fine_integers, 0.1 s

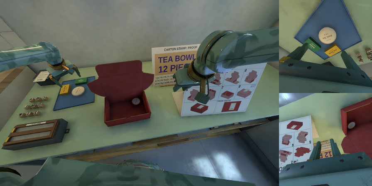R 432 -139 238, 32 6 -95, -21 98 -1, 30. L 539 492 126, 13 18 -97, -84 55 -1, 110. Base. Head 6 52. Camera 152 8 540, 62 6 -78, 10 -100 0
43168,-13949,23845,-2954,27991,323,3036,53917,49214,12620,-13953,25841,1490,11000,0,0,0,998,9011

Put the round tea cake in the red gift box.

43164,-13950,23840,-2953,27992,325,3035,53725,49124,9233,-14455,25706,1396,11000,11,5,-2,977,9014
